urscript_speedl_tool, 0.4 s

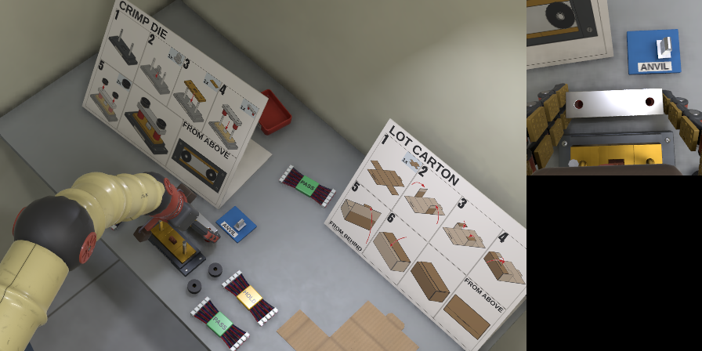R -46 1674 885, 30 91 29, 70 0 -71, 103. Base. Camera 2489, 5 86 51, 100 -6 0

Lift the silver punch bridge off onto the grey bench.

speedl(in_tool([-0.004, 0.001, 0.008, 0.00, -0.01, 0.00]), a=5)
rq_move(32)
set_base([0.000, 0.000, 0.000])
